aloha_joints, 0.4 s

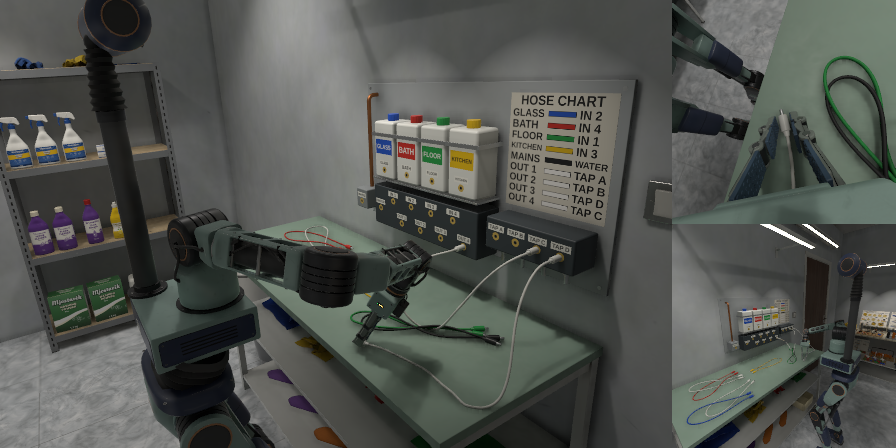R joints 76 89 73 107 -62 74 -96, 386 -73 32, -24 45 -86, 88 47 0, 23. Torso joints 400. Base. Camera -195 -960 700, 48 82 -32, 85 -52 -6
[1.332, 1.547, 1.280, 1.868, -1.082, 1.297, -1.678, 0.16, 0.400, 0.000, 0.000, 0.000]

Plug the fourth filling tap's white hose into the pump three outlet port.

[1.331, 1.549, 1.275, 1.867, -1.086, 1.292, -1.678, 0.11, 0.400, 0.000, 0.000, 0.000]
